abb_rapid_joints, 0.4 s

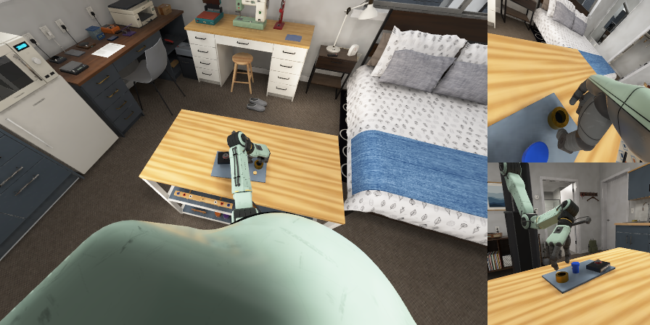R joints -38 20 84 -36 -96 73, 596 262 76, -1 -1 -100, 75 -66 0, 41, tips 19 15 142, 20 97 143, 8 52 89, -13 48 79. Torso joints 695. Camera 102 56 884, 46 28 -84, 53 -85 1
MoveAbsJ [-38.2,20.3,84.3,-36.3,-95.6,73.1], vmax, fine, tool0;
g_MoveTo 40.8;
Set_thumb [19.2,14.9,142.0];
Set_index [19.6,97.3,143.5];
Set_middle [7.9,52.2,89.4];
Set_ring [-13.3,48.2,79.4];
Set_torso [695.2];

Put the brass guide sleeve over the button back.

MoveAbsJ [-37.2,19.5,83.5,-36.3,-93.8,73.2], vmax, fine, tool0;
Set_thumb [19.1,14.8,142.0];
Set_index [19.6,97.2,143.5];
Set_middle [8.0,52.3,88.7];
Set_ring [-13.3,48.2,79.5];
